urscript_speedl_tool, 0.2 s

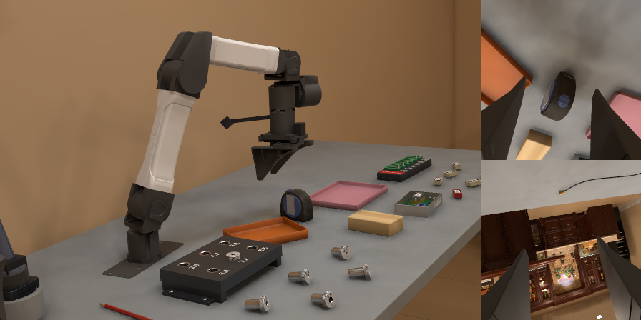R -291 369 681, 81 56 -18, 25 -5 97, 75. L 36 381 1563, -1 100 -5, 44 5 90, 73. Camera 488, -1 22 98, 100 6 0

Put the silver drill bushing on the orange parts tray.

speedl(in_tool([0.000, 0.000, 0.000, 0.00, 0.00, 0.00]), a=5) # right
rq_move(0) # right
speedl(in_tool([-0.005, -0.030, 0.003, 0.00, 0.00, -0.03]), a=5) # left
rq_move(55) # left
